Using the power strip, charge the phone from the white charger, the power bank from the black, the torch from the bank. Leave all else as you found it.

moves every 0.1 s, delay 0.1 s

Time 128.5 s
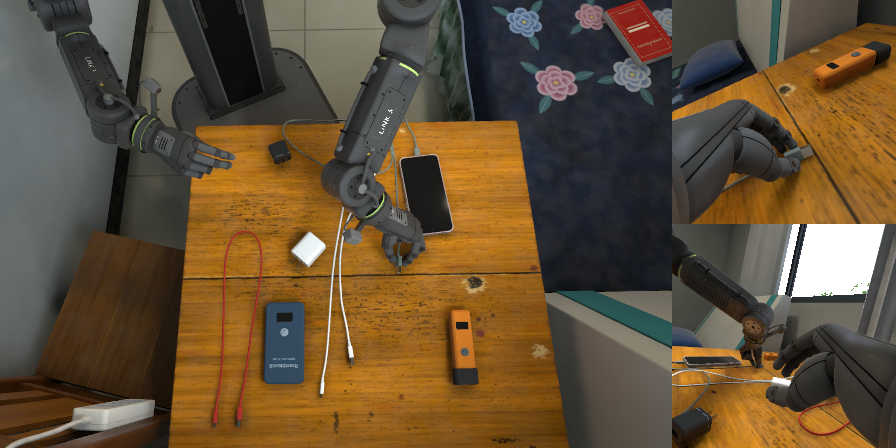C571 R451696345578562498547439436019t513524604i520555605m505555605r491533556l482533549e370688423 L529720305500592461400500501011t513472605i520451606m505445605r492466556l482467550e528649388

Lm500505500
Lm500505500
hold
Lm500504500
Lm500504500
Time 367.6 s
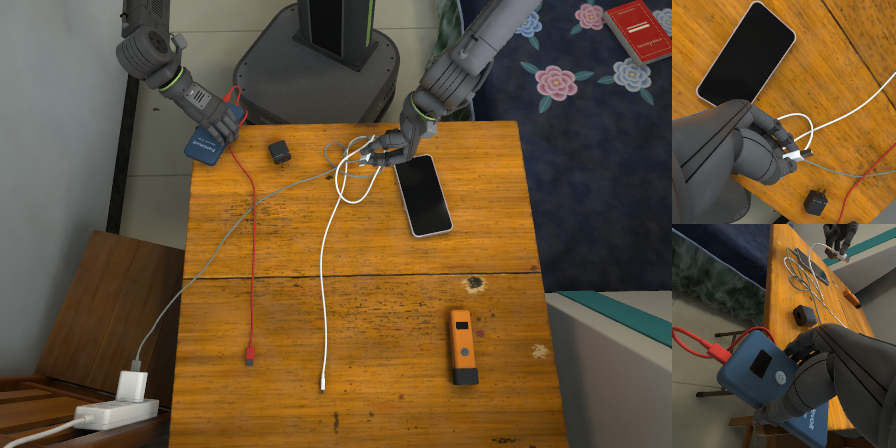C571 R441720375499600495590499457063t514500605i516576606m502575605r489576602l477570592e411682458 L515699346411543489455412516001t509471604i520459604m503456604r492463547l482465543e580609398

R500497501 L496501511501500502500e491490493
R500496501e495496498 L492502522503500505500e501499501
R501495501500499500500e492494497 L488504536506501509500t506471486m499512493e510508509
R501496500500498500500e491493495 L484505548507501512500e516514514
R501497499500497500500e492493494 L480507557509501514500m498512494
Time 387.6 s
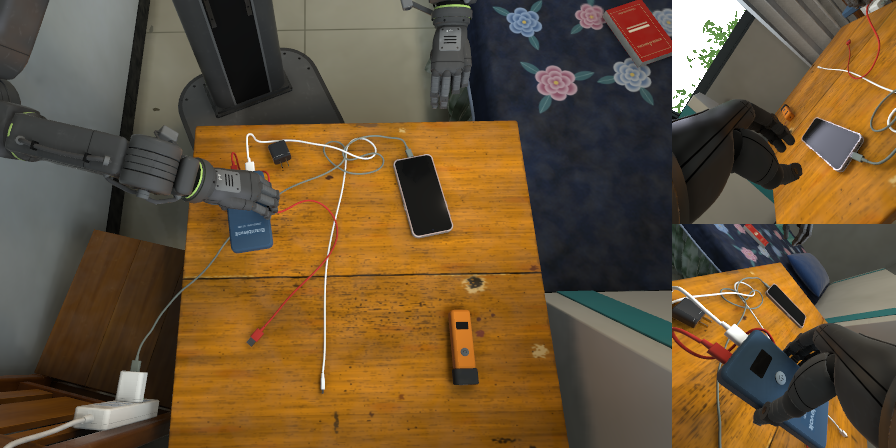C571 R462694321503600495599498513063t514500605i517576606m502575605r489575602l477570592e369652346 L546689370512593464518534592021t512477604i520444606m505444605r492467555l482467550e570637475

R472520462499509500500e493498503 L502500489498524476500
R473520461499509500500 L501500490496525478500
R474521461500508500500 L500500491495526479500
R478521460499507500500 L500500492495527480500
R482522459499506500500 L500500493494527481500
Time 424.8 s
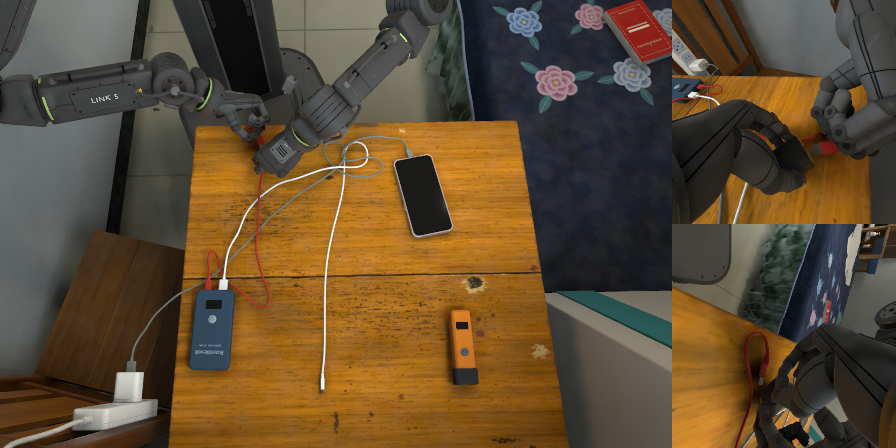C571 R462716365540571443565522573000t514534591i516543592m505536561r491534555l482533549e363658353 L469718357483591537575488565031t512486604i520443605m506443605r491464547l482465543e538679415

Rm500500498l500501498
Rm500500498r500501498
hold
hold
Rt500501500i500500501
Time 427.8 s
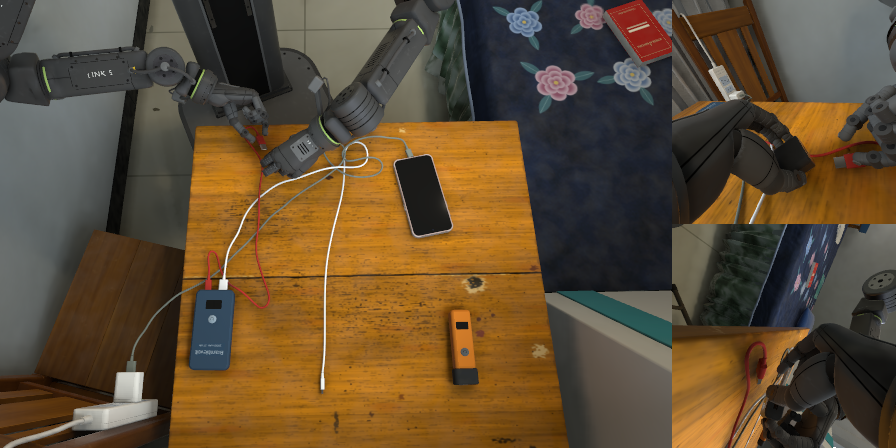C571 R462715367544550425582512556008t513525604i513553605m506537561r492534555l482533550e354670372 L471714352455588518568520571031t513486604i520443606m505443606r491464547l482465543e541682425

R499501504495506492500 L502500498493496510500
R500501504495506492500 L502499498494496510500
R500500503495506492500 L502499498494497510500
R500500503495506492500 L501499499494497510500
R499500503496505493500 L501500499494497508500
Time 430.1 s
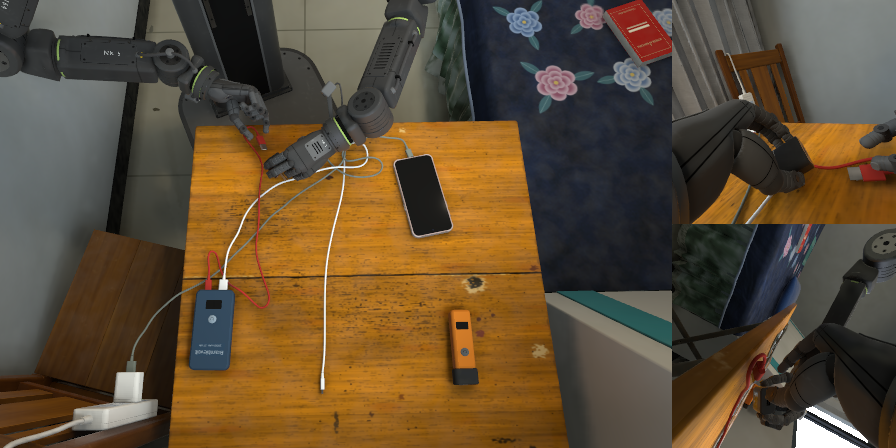C571 R461715369540531414591500542011t512523605i513555605m506537562r492534555l482533550e352678393 L472714350433574499552547571031t511486604i520443606m505443606r491464547l482465543e537687435

Re504507555
R499500500e506506552
Re506504539
hold
hold
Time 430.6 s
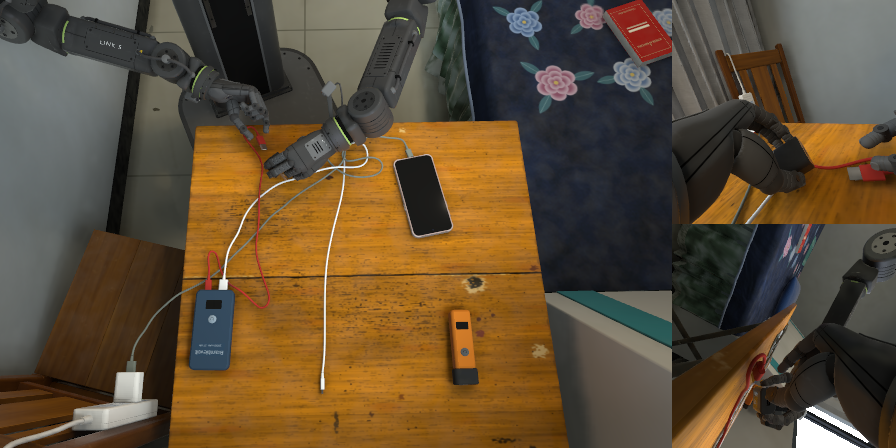C571 R461715369540531414591500542011t512523605i513555605m506537562r492534555l482533550e353680413 L472714350433574499552547571031t511487605i520443606m505443606r491464547l482465543e537687435

L499499501
hold
hold
hold
R500502501 Lt504475494
R500504501500501500500
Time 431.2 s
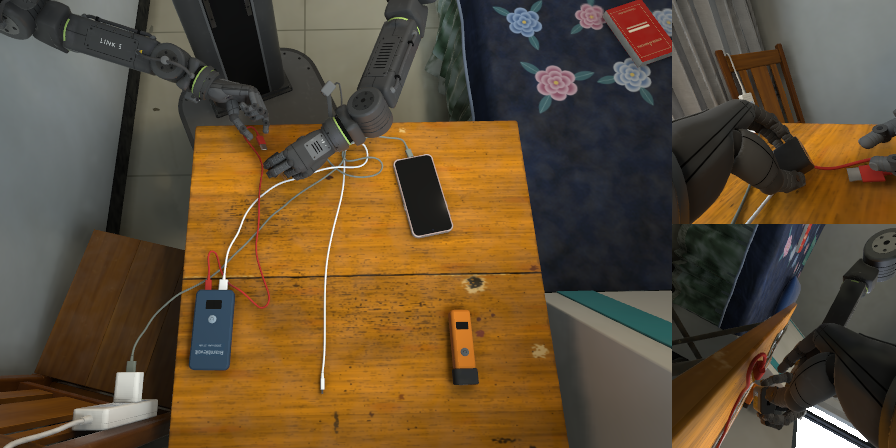C571 R461715369539531414591500542011t512523605i513555605m506537562r492534555l482533550e354681415 L472713350433574499552547571031t511487605i520443606m505443606r491464547l482465543e537687435

R500508501
R501510501
R501511501499501500500
R501511501
R500509501500501500500
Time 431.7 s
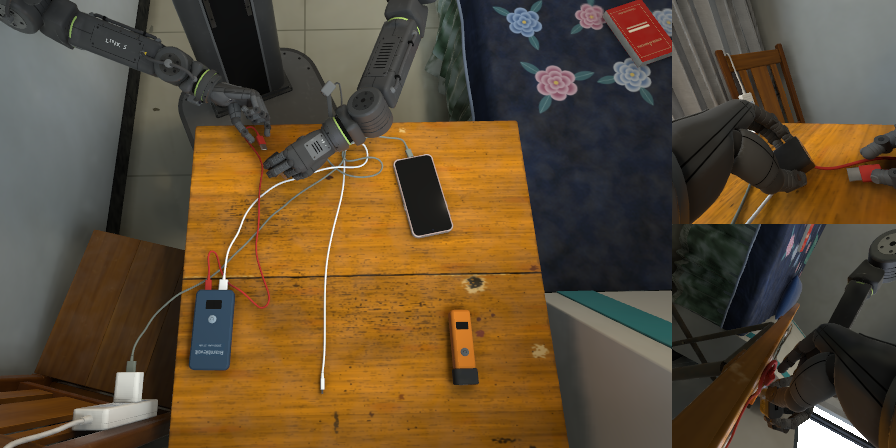C571 R462718369539531413591500541011t512523605i513555605m506537562r492534555l482533550e356682419 L472713350433574499552547571031t512487605i520443606m505444606r491464547l482465543e537687435

R500507501500501500500
R500504501
hold
hold
hold
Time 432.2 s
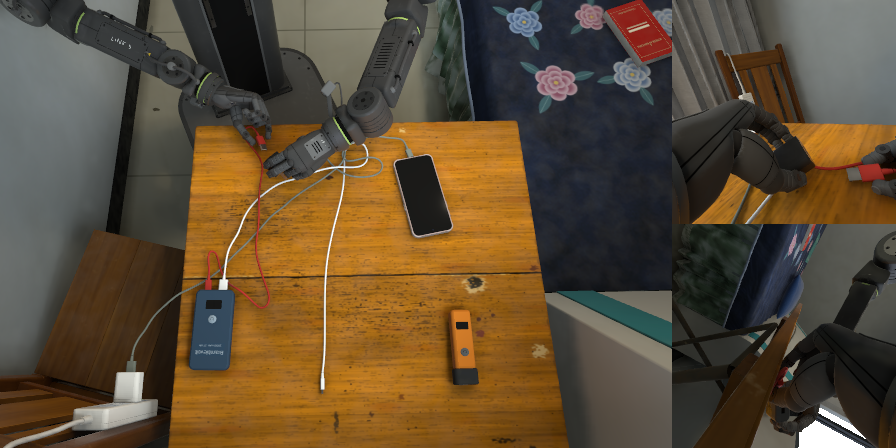C571 R462721369538531413592500540011t512523605i513555605m506537562r492534555l482533550e359683424 L472713350433574499552547571031t512487605i520443606m505444606r491464547l482465543e537687435

R500500501 Lt501475494
Rt500502500i500499500
Rt500506500i500495500
Rt500506500
Rt500506500i500494500
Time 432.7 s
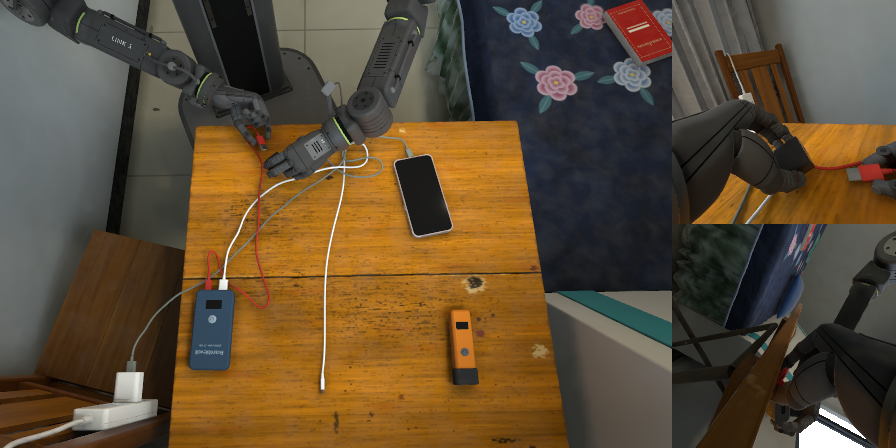C571 R462721369538531413592500540006t512526605i513553606m506537562r492534555l482533550e359683424 L472713350433574499552547571031t512487605i520443606m505444606r491464547l482465543e537687435

Rt500503499i500497499
Rt502517494i503483494m500500499r500500499l500500499
Rt504529487i506471486m500500497r500500497l500500498
Rt505534482i507468481l501500498
Rm500500497l501500498
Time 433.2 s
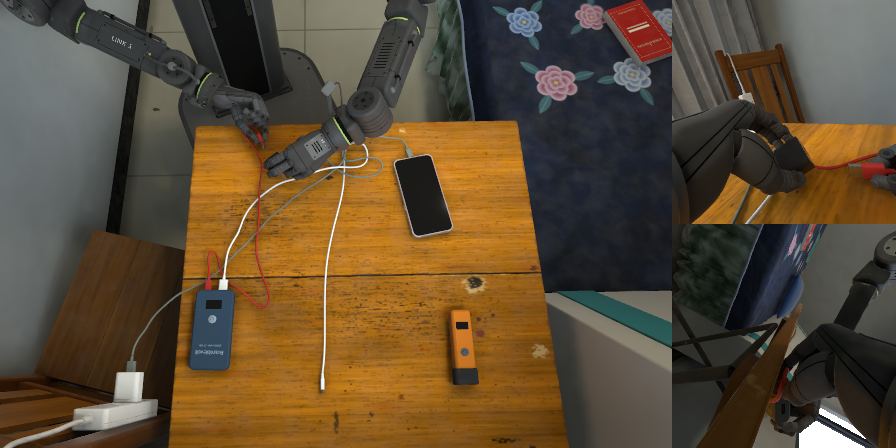C571 R462721369538531413592500540000t511532604i514547605m506537560r492534553l482533549e359683424 L472713350433574499552547571031t512487605i520443606m505444606r491464547l482465543e537687435

Rm500500497r500500498l501500498
Ri506470481r500500498
Rt511529484m500500497r500500498l500500498
hold
Rt511518490i502489493m500500498r500500498l500500498
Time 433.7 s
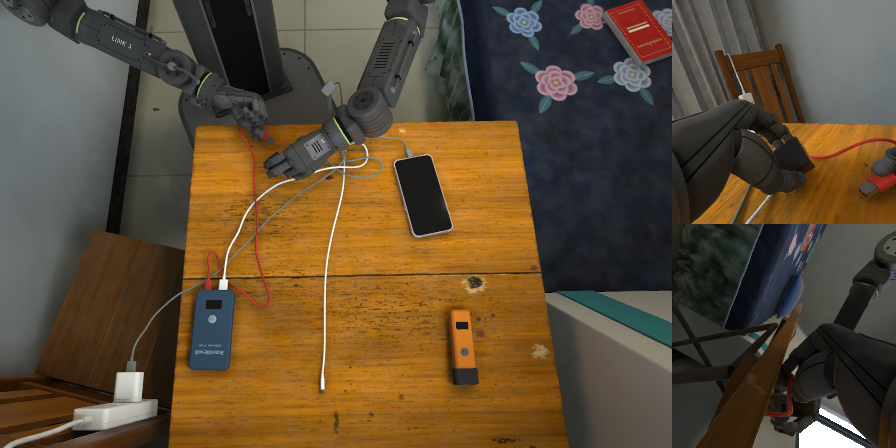C571 R462721369538531413592500540000t505545598i517528596m506538556r492534551l482533546e359683424 L472713350433574499552547571031t512487605i520443606m505444606r491464547l482465543e537687435

Ri502492495m500500498r500500498
Rt511516491i502492495
Rt509507497i500499500m500499500r500500501l500500501
Rt506491503i498516506m500500502r500500503l500499502
Rt508477507i496527508m500499504r499501505l500500504
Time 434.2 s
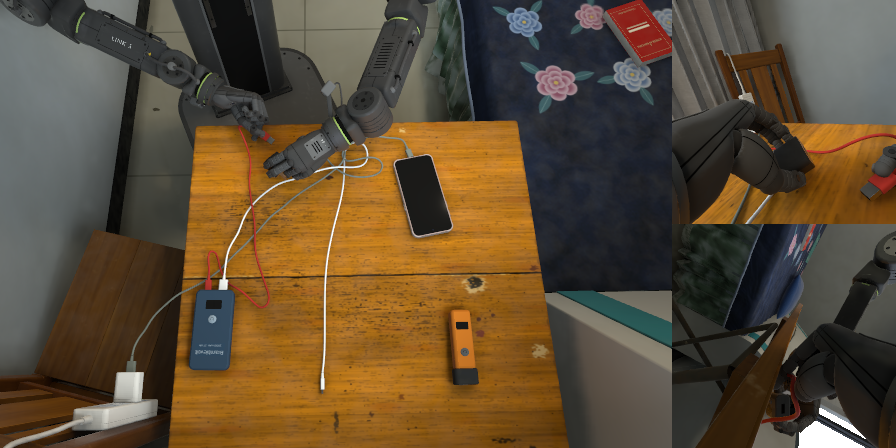C571 R462721369538531413592500540000t504546598i517530598m505538556r492533549l482533545e359683424 L472713350433574499552547571031t512487605i520443606m505444606r491464547l482465543e537687435

Rt509476506i496528507
Rt506482504i497520504m500499504r500501503
Rt503493501i499507501m500500502r500500502l500500501
Rt501498500i500501500l500500501
Ri500499500m500500501
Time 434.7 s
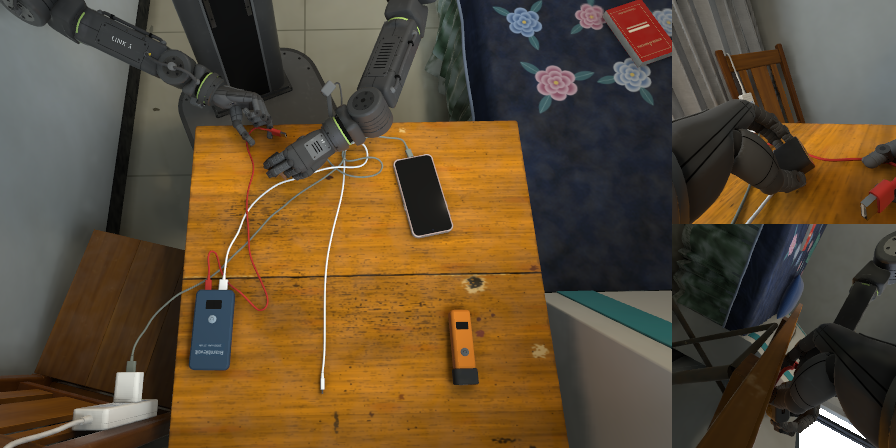C571 R462721369538531413592500540014t513521604i513559605m505537561r492534555l482533549e359683424 L472713350433574499552547571031t512487605i520443606m505444606r491464547l482465543e537687435

R499499502i500499500
R499499503
R498500504m500499501
R497500505
R497500507
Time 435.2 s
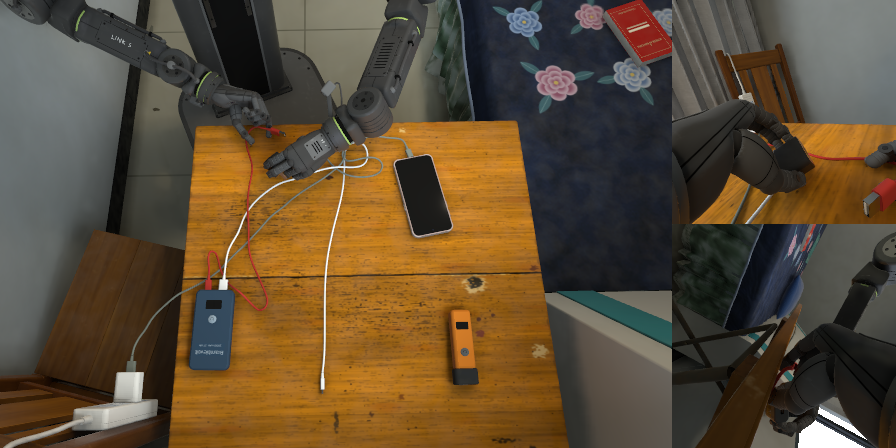C571 R461721369538531413592500540013t513521604i513558605m505537562r491534555l482533549e359682425 L472713350433574499552547571031t512487605i520443606m505444606r491464547l482465543e537687435

R497499507
R497500507
R497500506
R498500505
R498499504
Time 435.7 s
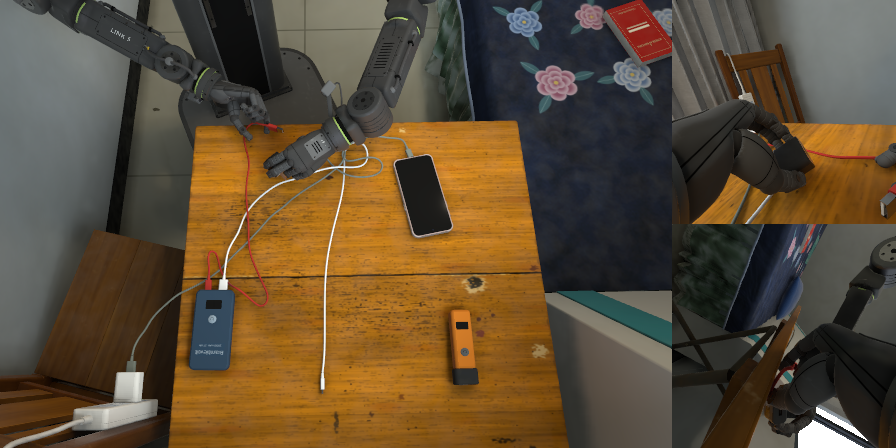C571 R460721372538531413592500540013t513521604i513557605m505536563r491534555l482533549e360681430 L472713350433574499552547571031t512487605i520443606m505444606r491464547l482465543e537687435

R499499503
hold
hold
hold
hold
R499500499501500500500 L501499499
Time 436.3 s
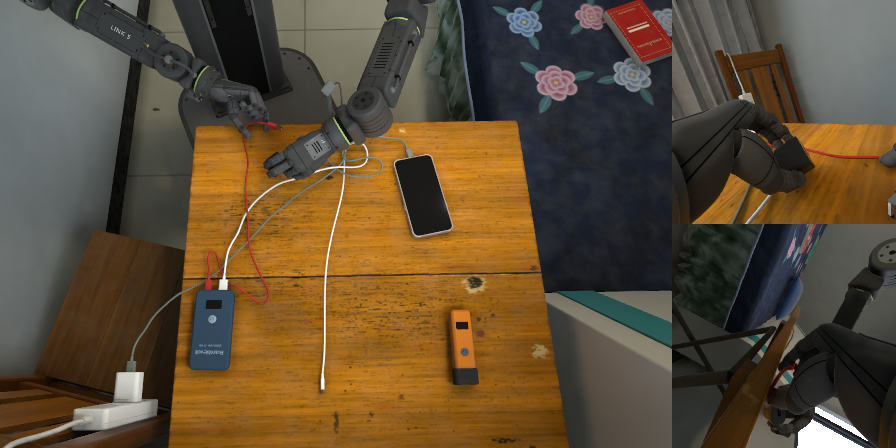C571 R460721373538531413592500540013t513521604i513557605m505536563r491534555l482533549e360681432 L472713350433574499552547571031t512487605i520443606m505444606r491464547l482465543e537687435

R497499496 L501499497
R495499493502500501500 L502499495
R494499491503500501500 L503499493
R493499488503500502500 L503499491
R492499487504500502500 L503499490
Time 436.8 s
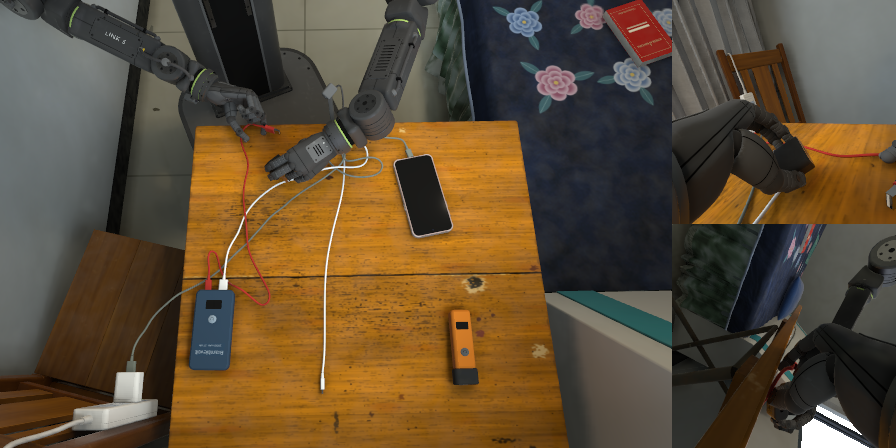C571 R458721370537533413592500540013t513521604i513557605m505536563r491534555l482533549e357680426 L473713348433574499552547571031t512487605i520443606m505444606r491464547l482465543e537687434

R491499486504500502500 L504499489499500500500
R491499487504500502500 L505498488
R491499487504500502500 L505498488
R491499487504500502500 L504498489
R491499487504500502500 L503499491
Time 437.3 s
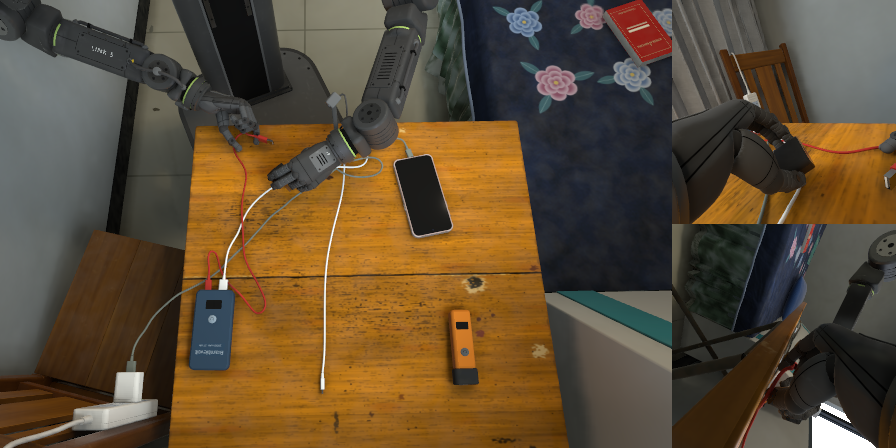C571 R455721365537538415592500540013t513521604i513557605m505536563r491534555l482533549e351678413 L474713343433574499552548571031t512487605i520443606m505444606r491464547l482465543e536687430

R492499489 L503498492
R494499491503500501500 L503499494
R496499493 L502499495
R498499496
hold
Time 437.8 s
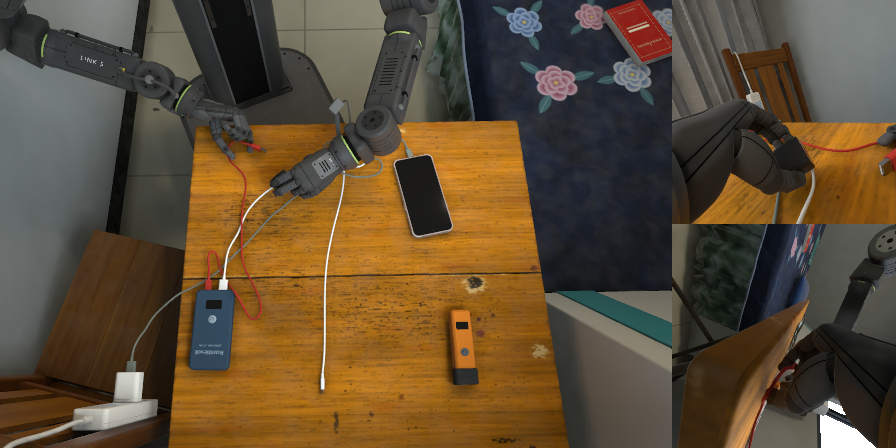C571 R452721361536543417592500540013t513521604i513557605m505536563r491534555l482533549e348676404 L475713340433574499552548571031t512487605i520443606m505444606r491464547l482465543e535686427

hold
hold
R500499501499500502500
R500499502498500504500e500498487
R501498503497500506500
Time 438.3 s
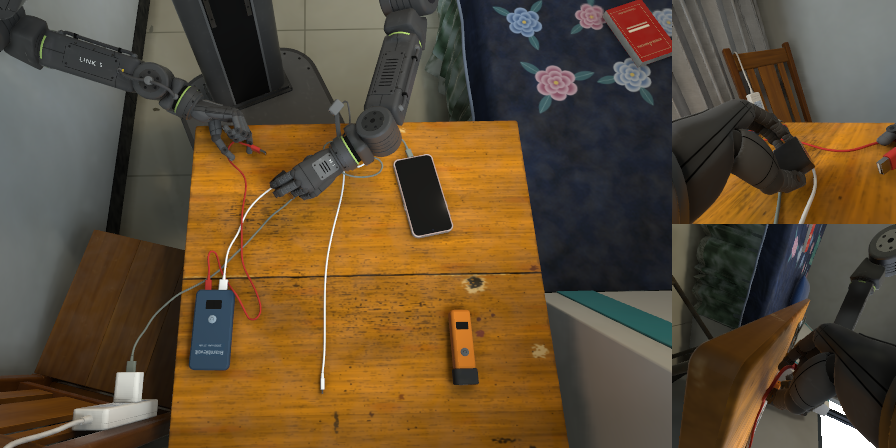C571 R452721360535543417592501540013t513521604i513557605m505536563r491534555l482533549e348675403 L475713340433574499552548571031t512487605i520443606m505444606r491464547l482465543e535686426

R501498503496500508500
R501498503496500509500
R501498504496500510500
R501498505496500510500
R501498507496500509500
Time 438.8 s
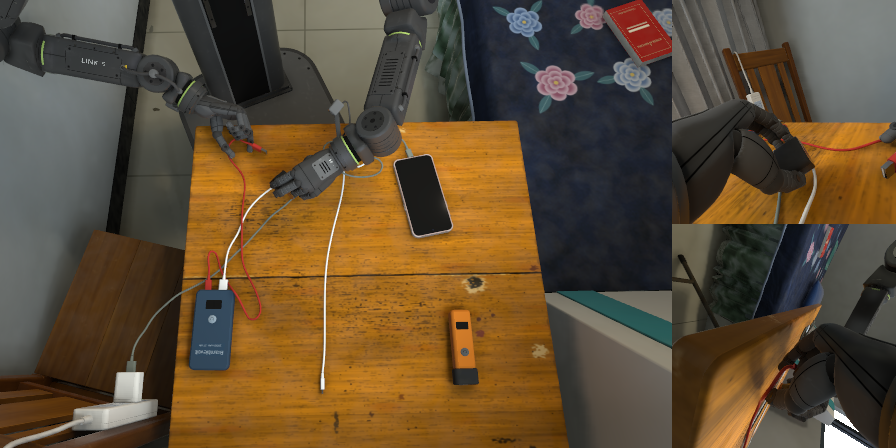C571 R453720361530543415591513539013t513521604i513557605m505536563r491534555l482533549e348675397 L475713340433574499552548571031t512487605i520443606m505444606r491464547l482465543e535686426

R501499509
R501499511
R501500512499500502500
R501500512
R501500512
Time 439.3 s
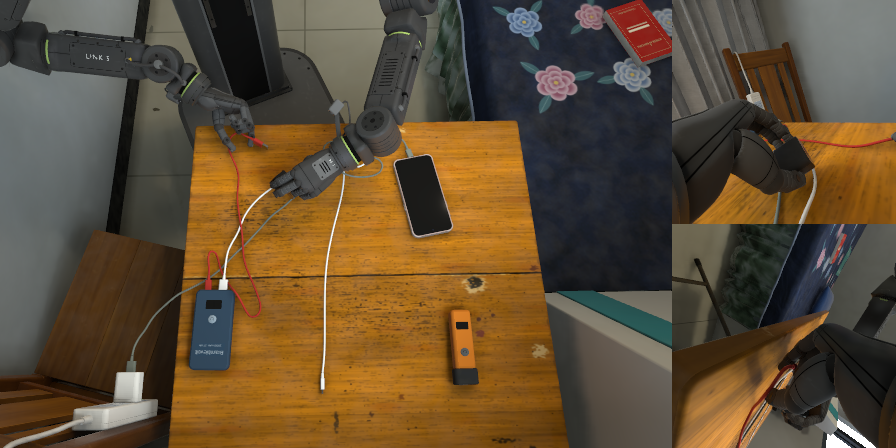C571 R453720364528542414590520539013t513521604i513557605m505536563r491534555l482533549e349676396 L475713340433574499552548571031t512487605i520443606m505444606r491464547l482465543e535686426

R501499511500500500500
R501499509
R501499507
hold
hold
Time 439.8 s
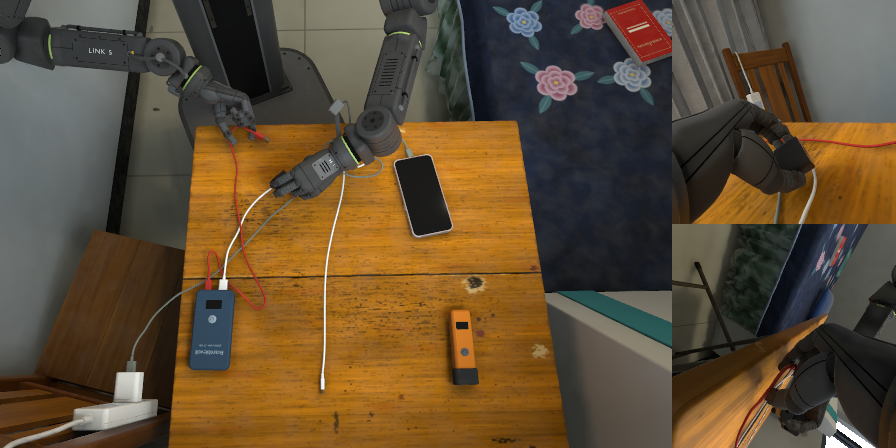C571 R453720368527542414590521539013t513521604i513557605m505536563r491534555l482533549e350676398 L475713340433574499552548571031t512487605i520443606m505444606r491464547l482465543e535686426

hold
hold
R500499497502499501500 L502499501
R500499493504498501500 L503499500t503475494m500513494
R499498488507497502500 L505498500
R499498484509496503500 L505498500
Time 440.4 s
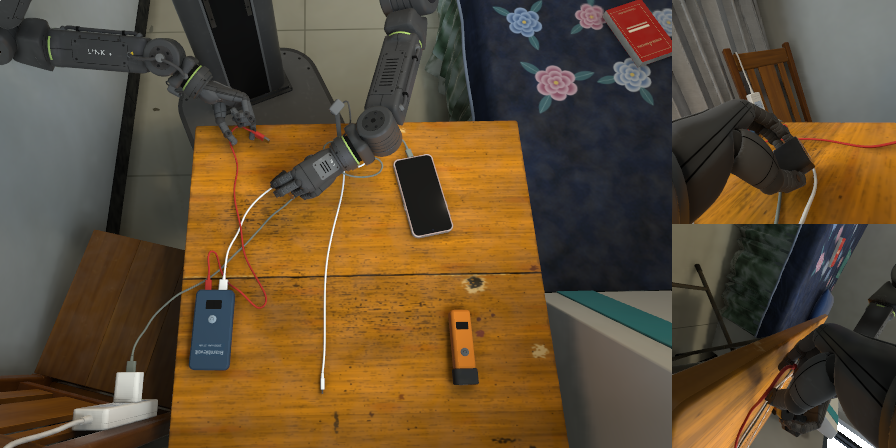C571 R453720368528544415589521540013t513521604i513557605m505536563r491534555l482533549e349676397 L476713340433574499552548571031t512487605i520443606m505444606r491464547l482465543e535686426

R499498481511495504500 L506498500
R499498479512495505500 L507498500
R498498477513494505500 L509498499
R498497478513493506500 L510498499
R498497479513492506500 L511498499
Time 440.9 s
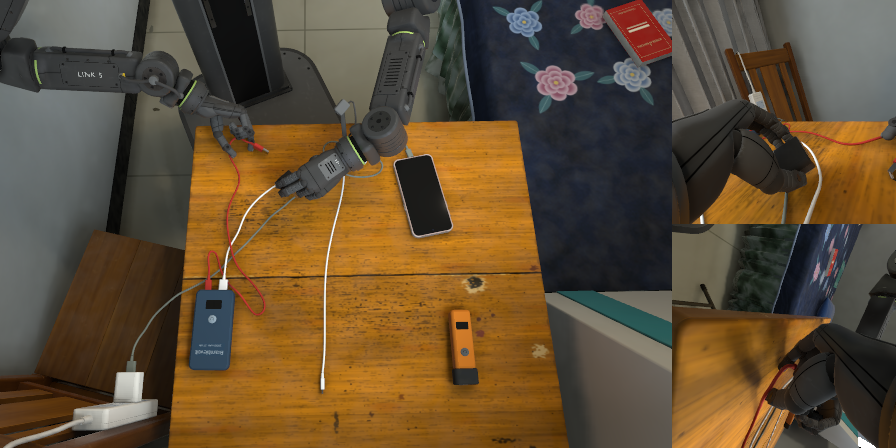C571 R453720360530557424585519548013t513521604i513557605m505536563r491534555l482533549e349670381 L478712339433574499552548571031t512487605i520443606m505444605r491464547l482465543e536686426

R498498481512491506500 L511498499
R497498482511490506500 L511498499
R497498484511489506500 L511498499
R497498484511489507500 L511498500
R497498485511490507500 L511498500
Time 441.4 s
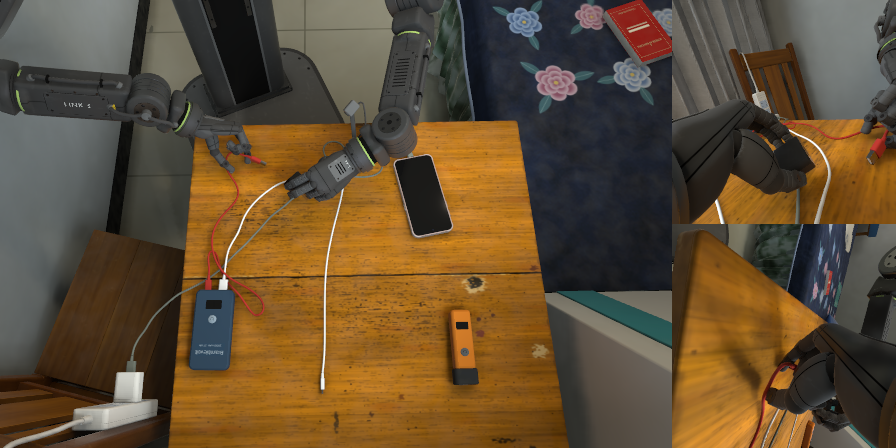C571 R452720353534571439577517562013t513521604i513557605m505536563r491534555l482533549e351660366 L482712338433574499552548571031t512487605i520443606m505444605r491464547l482465543e537685426

R498498488512492508500 L511498499
R499497491512494509500 L511497499
R500497495513496510500 L511497499
R501498498513498510500 L511497499
R502498500513498511500 L510498499
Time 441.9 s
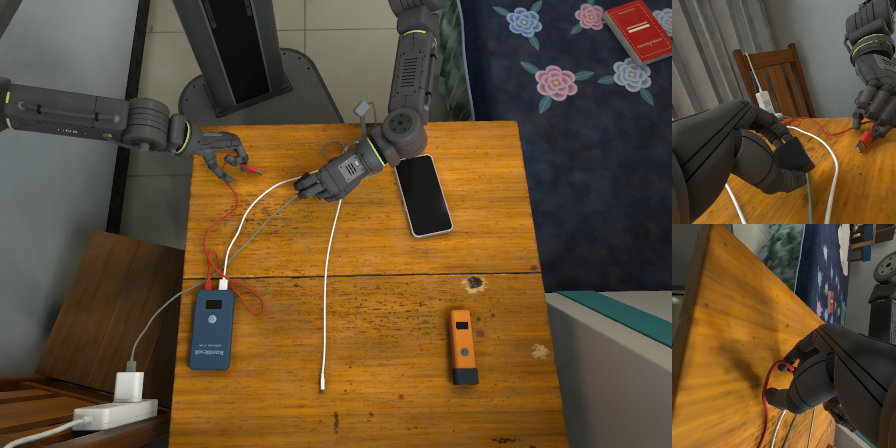C571 R451720348531583454568514572013t513521604i513558605m505536563r491534555l482533549e355652355 L487711338433574499552548571031t512487605i520443606m505444605r491464547l482465543e539684426

R501498500512499511500 L509498499
R502498500512499511500 L509498500t501475494i499511497
R501498500512499511500 L508498500
R501498500511499510500 L507498500
R501499500510500509500 L506499500
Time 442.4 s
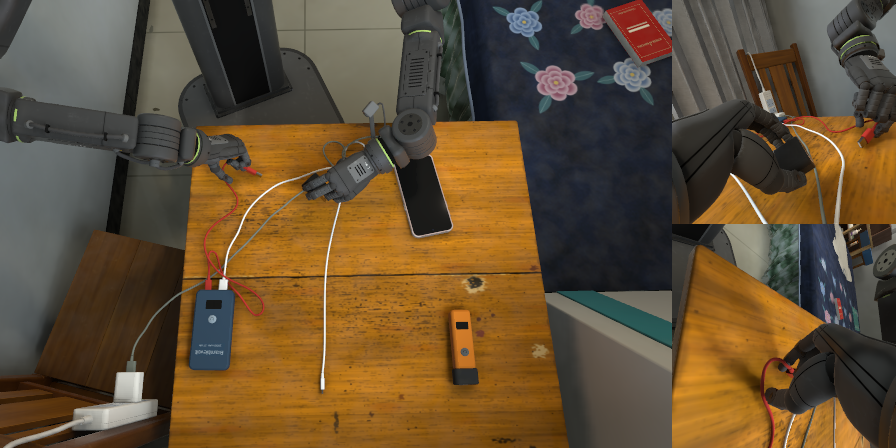C571 R451720348518594470565511576013t513521604i513558605m505536563r491534555l482533549e361652350 L491710337433574499552548571031t512487605i520443606m505444605r491464547l482465543e540683426

R501499500508500508500 L505499500
R501499501507500506500e511498492 L504499500
R500499501504500504500
hold
Rt500505499i500495499m500500499
